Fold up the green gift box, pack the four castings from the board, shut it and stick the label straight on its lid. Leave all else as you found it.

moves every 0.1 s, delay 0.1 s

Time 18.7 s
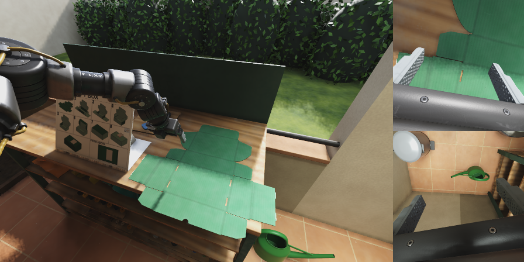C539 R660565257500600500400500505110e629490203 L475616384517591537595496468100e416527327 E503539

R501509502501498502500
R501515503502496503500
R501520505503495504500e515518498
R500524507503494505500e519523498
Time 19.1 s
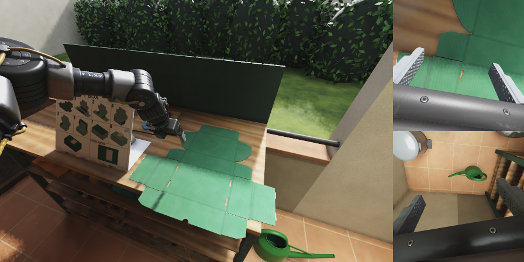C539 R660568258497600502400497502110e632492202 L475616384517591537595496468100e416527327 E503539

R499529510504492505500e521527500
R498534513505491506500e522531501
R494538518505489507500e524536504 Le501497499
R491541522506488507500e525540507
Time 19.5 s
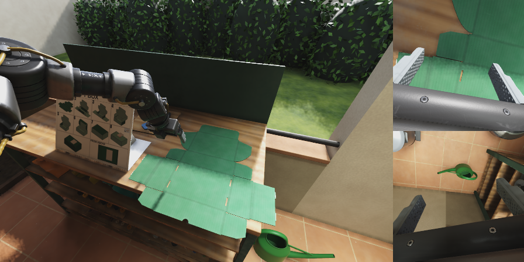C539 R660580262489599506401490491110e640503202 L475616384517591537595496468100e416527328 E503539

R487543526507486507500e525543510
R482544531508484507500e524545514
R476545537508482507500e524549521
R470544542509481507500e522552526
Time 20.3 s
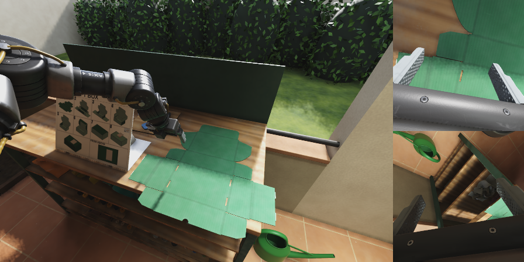C539 R640616292463592516421479442110e658542220 L475616384517591537595496468100e416526327 E503539

R439524557513474503500
R434518556514473501500e495534561
R429511556515472500500e488527565
R427503553516472499500e483519567
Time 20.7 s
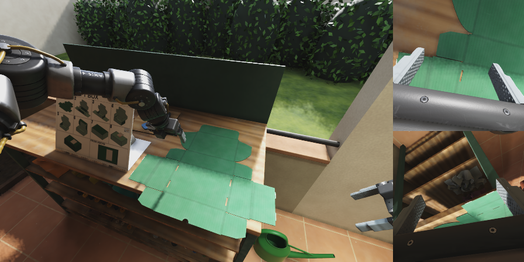C539 R615627315453587516450489414110e658560244 L475616384517591537595496468100e416526327 E503539

R424500547515472498500e478512565
R423495543516472496500e473505565
R425491537517472495500e468498565
R427489531517472493500e464491561
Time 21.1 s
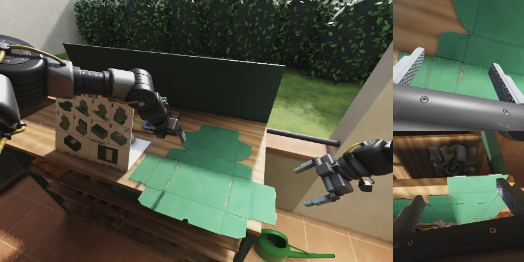C539 R584627336449585515489511401110e650565272 L475616384517591537595496468100e416526327 E503539

R431489525516473491500e460485558
R436490519515473489500e457480553
R446493513514474487500e456475548
R458496509514476484500e456469540 Le500500500
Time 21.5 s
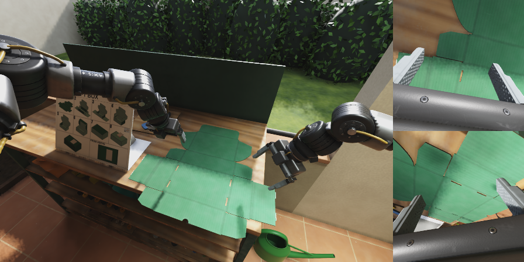C539 R556623347454587515531532410110e633560297 L475616384517591537595496468100e416526327 E503539

R470498507514477481500e455464534
R481498507513478479500e456461528
R491498507512481479500e459462521
R499497509511483479500e462462515
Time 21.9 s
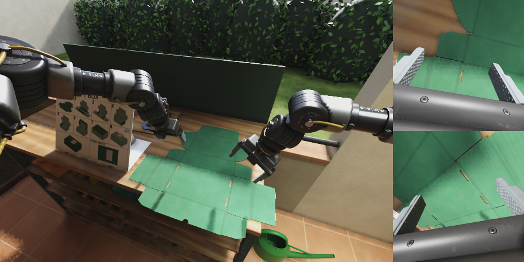C539 R542622351472594519567534434110e615546311 L475616384517591537595496468100e417527327 E503539

R505495510510485480500e463465511
R509493511510488481500e467468507
R510492510509490483500e472473504
R509491510507491486500e476476502
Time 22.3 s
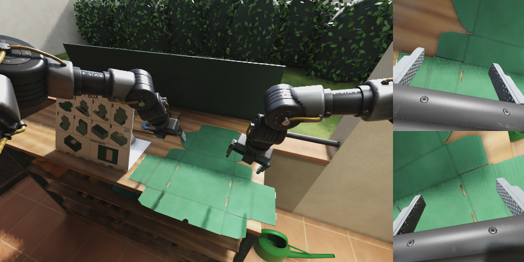C539 R543620355494595530587519456110e600531316 L475616384517591537595496468100e417526327 E503539

R508491508506494489500e481482501
R507493507505496491500e485486500
R506495504503497494500e489491500
R503497502501498497500
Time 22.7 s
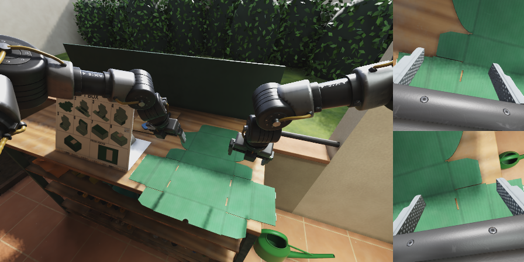C539 R547617359507592539594507466110e592523317 L475616384517591537595496468100e417526327 E503539

hold
R500500500
hold
hold
R501516505499500500490 L501516505499500500500
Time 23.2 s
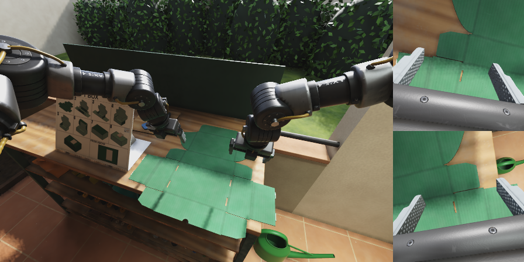C539 R547616359509591540595505468110e591522317 L475616384517591537595496468100e416527327 E503539

R503533510497500501500 L502533510497500501500
R504543514496500501500 L503543514496500501500
R505543515496500501500 L503542515496500501500
R503543510e497529507 L502542510497500501500
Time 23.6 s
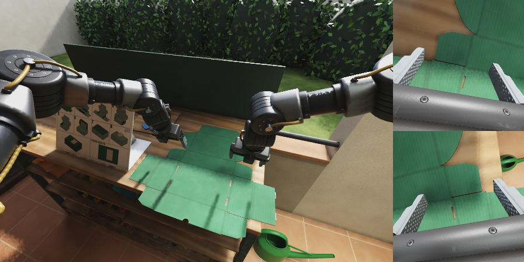C539 R548627363508593536594504467100e591530320 L476627388516593534595495468100e421535330 E503539

R501539505499500501500 L500539505
R500528502 L499529502
R500518500 L500519501
R500510500 L500510500
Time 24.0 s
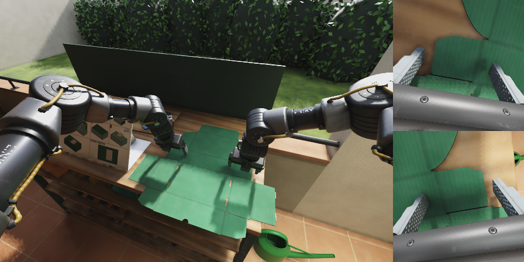C539 R549643366508594534594504467100e589542322 L476643391515594531595495468100e426546332 E503539

R500508499 L500507499
R500506499 L500505499
R500507499 L500507499
R500508499499500501500
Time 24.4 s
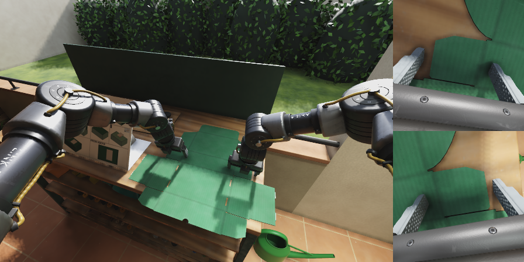C539 R549645367508594535595504468100e589544323 L476645392515594532595496468100e427549333 E503539

L500507500498500500500
hold
L500507500
hold
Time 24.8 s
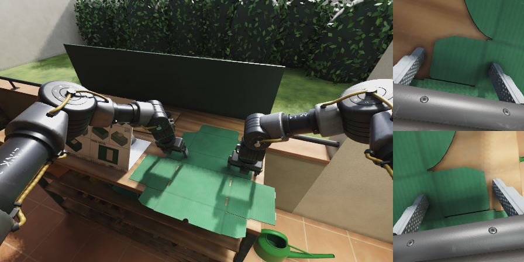C539 R549646367509593534595503468100e588544324 L476646392514594532595497468100e428549334 E503539

R497506501 L503506498
R491504502 L509503496
R489502503 L511502495
R490502503 L509502497
R495498502 L505498498
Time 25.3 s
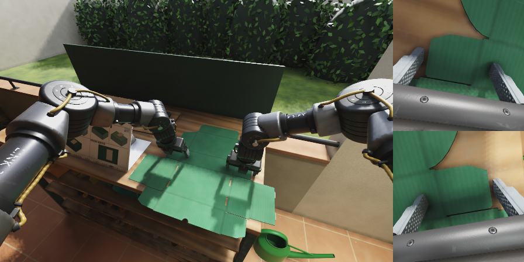C539 R547645367509594534595503468100e586544324 L478645391514594532595497468100e428549333 E503539

R497491501 L504490499499500498500
R496483502501500503500 L506482499499500497500
R493478502502500505500 L507479497499501495500e493484498
R492480501502499505500 L508481496499501495500e493487498
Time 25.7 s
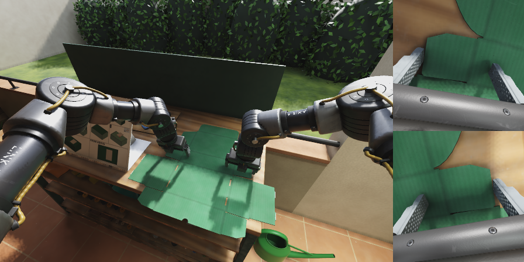C539 R546642367508594534594504467101e587542322 L478642390515594531595496468101e428546332 E503539

R492485502501499505500 L508486497498500496500e494492498
R499495500501500504500 L501495500498500497500e494498499
R510504497 L490505504
R515513495 L485514505
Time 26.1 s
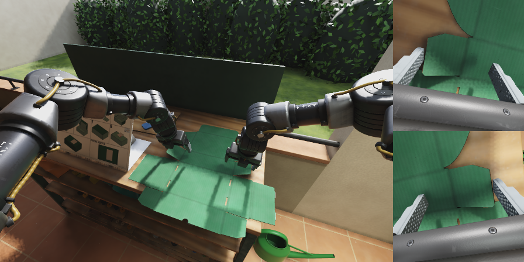C539 R545637367503594535594509468100e590539322 L480636390519594530594491468100e426543332 E503539

R511520496 L489520503500500499500
R500519499 L500518500
R492512503 L508512497
R489501504500500501500e492499502 L511501497500500498500
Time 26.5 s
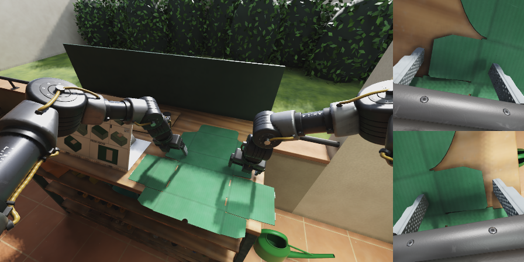C539 R549644366502593536594511468100e594544321 L476643391520594529594490468100e423548332 E503539

R492491503501500504500e503493498 L508491497499500496500
R494484502503500506500e512491495 L505484498498500494500
R491479502503500508500 L508480497497500493500
R489480503502499508500 L512480496497501493500
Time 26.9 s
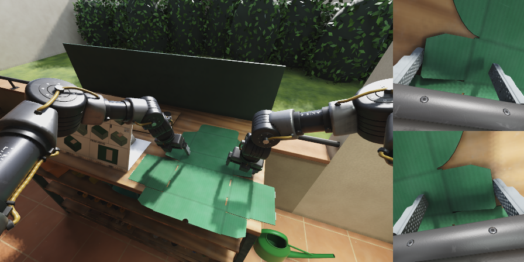C539 R546641367498593537593515468101e594542321 L479641390524593528594485469100e422547332 E503539

R486481504502499507500 L515482495498501493500
R482485506502500505500 L517486494
R480489506 L518489494499500497500
R479491507 L520491493
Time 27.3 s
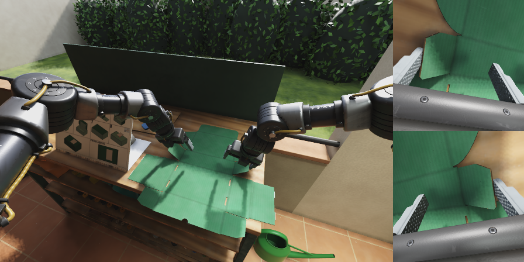C539 R541634369491591540592523468100e596539320 L483633388531591526592477469100e420544332 E503539

R479493507 L520494493
R484495505 L516496495
R492499502 L509499497
hold
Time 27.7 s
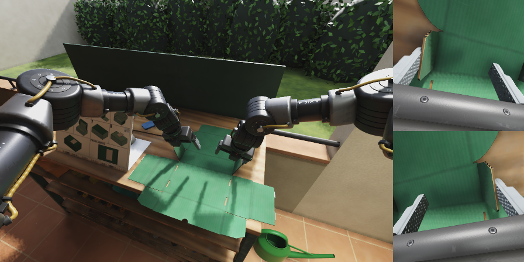C539 R534630371490591540592524468100e590538322 L491630386532591525592476469100e424542332 E503539

L500501500
hold
R500500500
hold
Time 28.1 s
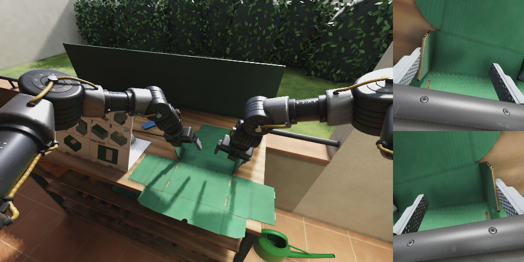C539 R533631371490591540592524468100e589538321 L492631385533591525592476469100e425542332 E503539

R500499499
L501499499
hold
hold
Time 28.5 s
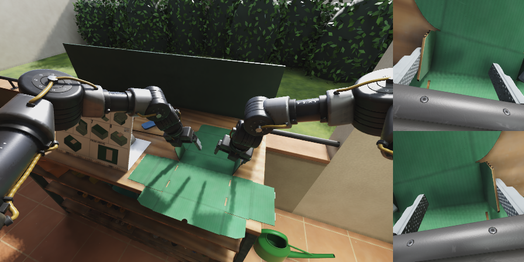C539 R533631371490591540592524468100e590538321 L492631385533591525592476469100e424542332 E503539

hold
R497500500500500500475 L501500499500500500475
R494501501500500501460 L503501497500500500460
R492502501501500502460 L505502497500500498460
R492504502501500504460 L507504497499500496460
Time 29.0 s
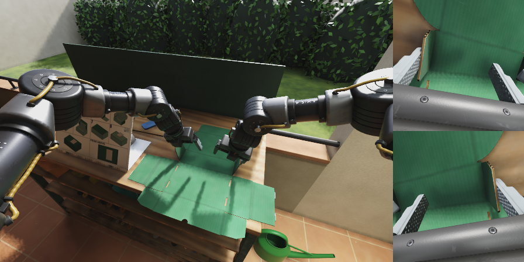C539 R532631371490591540592524468100e589539322 L492631385533591525592476469096e425542332 E503539

R491507502502500506460 L508508497498500494460
R491511503503500509469 L509511497497500492473
R490513503504500510500e513516498 L510513496496500490500
R490515504503500510500 L510514497496500489500
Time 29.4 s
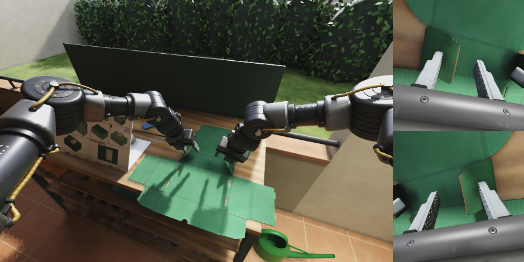C539 R528633372482589542589532469056e591543322 L496634384540589523590468470041e423547332 E503539

R491516503502500507500 L508516497498500493500
R494517502 L505518498
R498511501 L503511499
R501502500 L500503500
